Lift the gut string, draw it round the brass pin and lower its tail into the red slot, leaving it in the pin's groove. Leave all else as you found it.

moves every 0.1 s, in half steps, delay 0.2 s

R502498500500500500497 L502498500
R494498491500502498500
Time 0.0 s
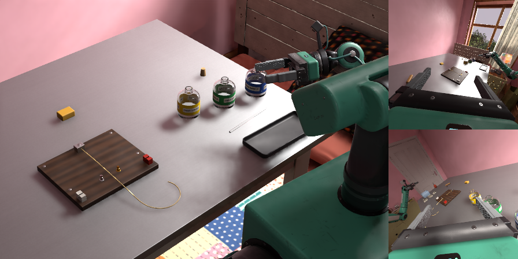C537 R544713589402511485489531594110e652757540 L404694455528507596596501472110e443753363

R483494479500504492494
R467492465499508486500
R454492453500514482492
R444496443499516478500 L501498498
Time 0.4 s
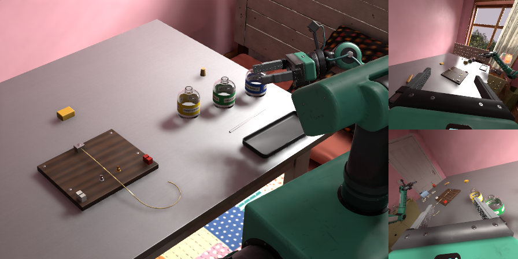C537 R541712586402515487493532594101e652756541 L405694455528507596596500472110e443753363

R435498435498516474492e478468536
R433502432498518474500e454474540
R432506430500518473492e434480542
R432510430499518471500
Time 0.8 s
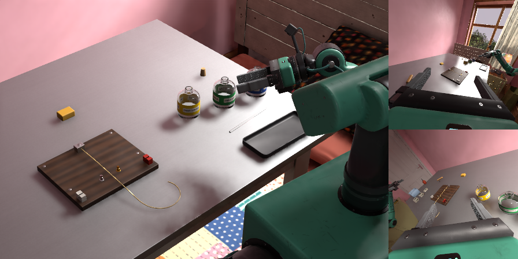C537 R527712573405532498510533594085e652749547 L405694455528507596596501472110e443753363

R432512430497518472493
R434514429498518474500
R436516431498518474492
R436518431497518472500
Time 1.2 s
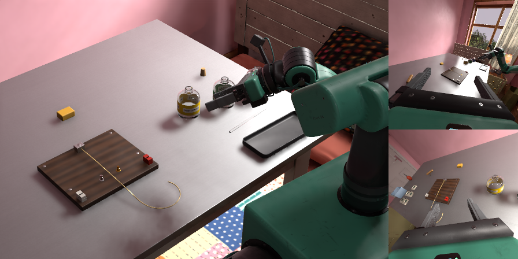C537 R509715555416554512532529590070e627744558 L404694455528507596596500472110e443753363

R436522431497518472492
R438526430499518471500
R438528428499518471492
R438530430497518472500e386448494
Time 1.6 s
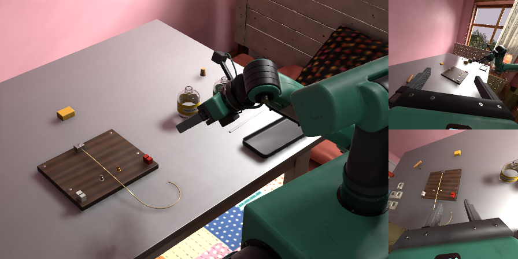C537 R495721540432570522550522584054e598739559 L404694455528507596596500472110e443753363

R441534432498518474494e404418502
R448538436498516474500e414410500
R453540441498514476495e420414492
R460540452499514480500e431424487
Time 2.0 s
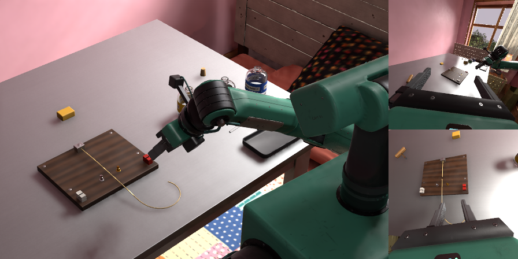C537 R482728526450582528563512577040e580729558 L404694455528507596596500472110e443753363

R469538462498512482500e443436485
R480534474497508486500e459460485
R490526482498506490500
R498516490499504494500
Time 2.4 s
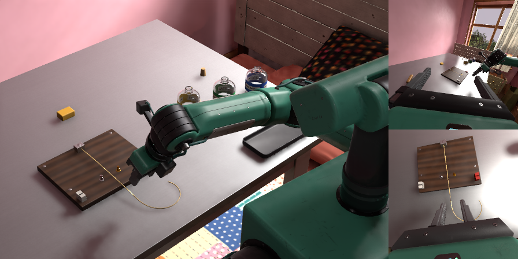C537 R473738516467589532572501570035e562710555 L404694455528507596596500472110e443753363

R501506494500500498497
R502500500500500500497
R502498500
hold
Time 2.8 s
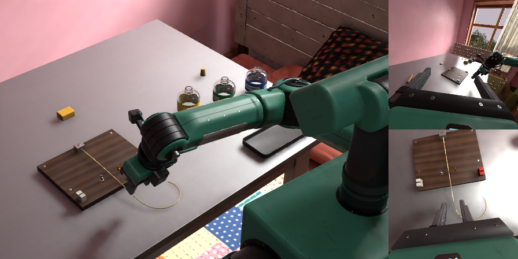C537 R473740515471590532573499568032e560710553 L404694455528507596596501472110e443753363

R502498500
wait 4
R504496499
hold
hold
R504500501500500500497
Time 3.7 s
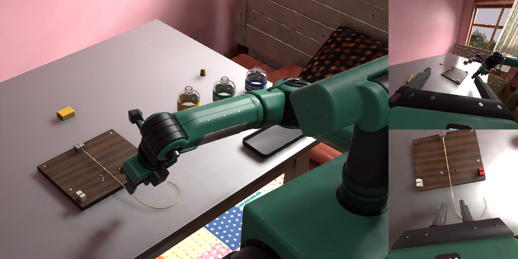C537 R473740515471590532573500568032e560710553 L404694455528507596596500472110e443753363

R504514499
R503530497498500500493
R502536500
R502534500500500502495
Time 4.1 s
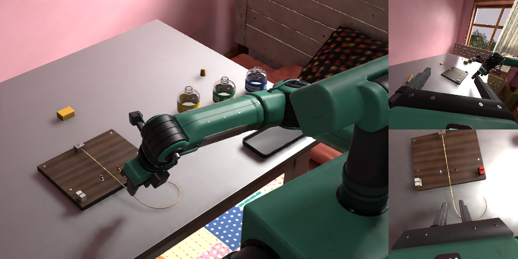C537 R473744515471590532573500568023e561713553 L404694455528507596596500472110e443753363

R503526497
R504516499498500500497
R502508500
R502504500500500500500
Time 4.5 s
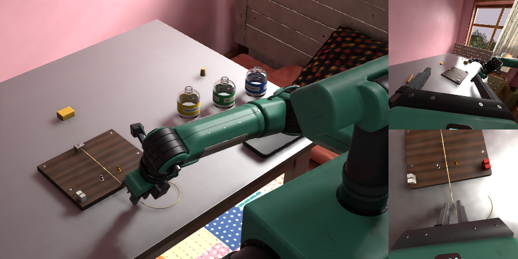C537 R473750515470590532573500568015e562715553 L404694455528507596596500472110e443753363

hold
hold
R502498500500500500485
hold
